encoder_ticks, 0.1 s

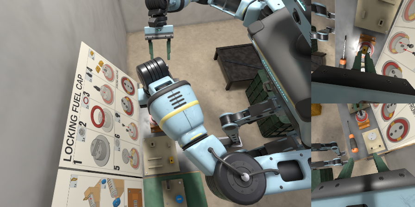R joints 120 62 -71 105 -65 79 -41, 515 -235 126, 6 57 -82, 100 -10 0, 58. L joints 127 8 -81 76 -89 100 158, 554 -3 85, -1 1 -100, 100 0 -1, 11. Torso joints 287. Base. Camera 558 311 649, 0 -53 -85, -99 11 -7
3416,2753,1238,3240,1304,2941,1583,58,3497,2134,1127,2909,1035,3190,3848,11,287,0,0,2048

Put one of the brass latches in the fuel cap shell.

3416,2751,1238,3240,1304,2942,1583,58,3491,2077,1117,2841,1019,3172,3835,0,287,0,0,2048
